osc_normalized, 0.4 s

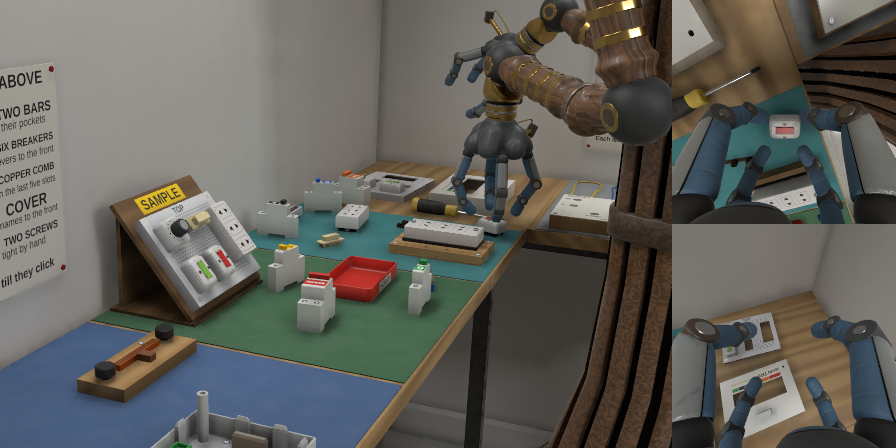R 526 -235 231, 72 1 -69, -48 -71 -51, 109, tips 0 -64 179, 64 0 179, 0 65 179, -64 0 179. L 279 28 56, 1 0 -100, -75 -67 0, 67, tips 0 44 179, 43 0 179, 0 -43 179, -43 0 179. Camera -685 1543 526, 65 -71 -28, -73 -68 3

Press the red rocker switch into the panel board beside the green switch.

[0.000, 0.000, 0.000, 0.000, 0.000, 0.000, -0.12, 0.000, 0.000, 0.000, 0.000, 0.000, 0.000, 0.000, 0.000, 0.000, 0.000, 0.000, 0.000, 0.005, -0.001, -0.012, 0.005, 0.001, 0.003, 0.31, 0.000, 0.000, 0.000, 0.000, 0.000, 0.000, 0.000, 0.000, 0.000, 0.000, 0.000, 0.000]
